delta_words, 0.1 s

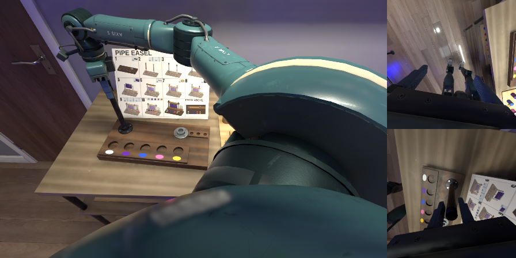R -290 359 494, 0 100 -1, -32 1 95, 32. L -388 246 -33, 0 100 0, 56 0 83, 110. Base. Head -56 48. Camera 583, 0 74 67, 100 0 0

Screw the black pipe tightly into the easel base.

R ccw 28 L right 0 B500500500
